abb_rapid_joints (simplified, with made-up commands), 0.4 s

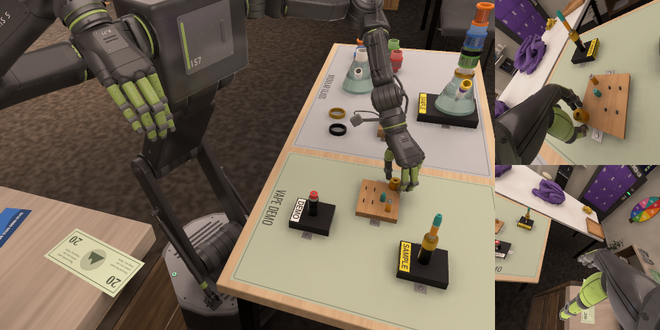R joints 118 85 -71 127 95 -98 43, 340 -338 428, 0 0 -100, 100 0 0, 96, tips 15 -12 123, 21 106 124, 4 106 125, -13 107 122, -28 104 102. L joints 79 46 -111 88 54 -29 44, 554 205 36, 0 0 -100, -92 40 0, 37, tips 15 -21 124, 24 -73 125, 6 -73 125, -10 -40 66, -21 -39 59. Torso joints 467. Base. Camera 838 -587 738, -57 53 -63, 72 69 -7
T_ROB_R: MoveAbsJ [117.7,84.9,-71.1,127.2,95.3,-98.2,42.6], v10, fine, tool0;
T_ROB_R: g_MoveTo 96.0;
T_ROB_R: Set_thumb [14.9,-12.0,123.1];
T_ROB_R: Set_index [21.1,105.6,124.2];
T_ROB_R: Set_middle [3.9,106.3,125.3];
T_ROB_R: Set_ring [-12.5,106.7,121.6];
T_ROB_R: Set_little [-28.1,104.4,102.2];
T_ROB_L: MoveAbsJ [79.4,45.5,-111.1,88.5,53.7,-29.2,43.9], v10, fine, tool0;
T_ROB_L: g_MoveTo 37.2;
T_ROB_L: Set_thumb [14.9,-20.8,124.2];
T_ROB_L: Set_index [23.8,-72.6,125.3];
T_ROB_L: Set_middle [6.1,-73.3,125.1];
T_ROB_L: Set_ring [-9.9,-40.3,66.3];
T_ROB_L: Set_little [-21.5,-39.1,59.3];
Set_torso [467.4];
Set_base [0.0,0.0,0.0];

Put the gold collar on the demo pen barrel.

T_ROB_L: MoveAbsJ [79.3,45.6,-111.0,88.6,53.6,-29.2,43.9], v10, fine, tool0;
T_ROB_L: g_MoveTo 27.0;
T_ROB_L: Set_thumb [14.9,-25.8,124.2];
T_ROB_L: Set_index [23.8,-67.6,125.3];
T_ROB_L: Set_middle [6.1,-68.3,125.1];
T_ROB_L: Set_ring [-9.9,-40.3,66.5];
T_ROB_L: Set_little [-21.0,-39.3,58.8];
Set_base [0.0,-0.1,0.0];
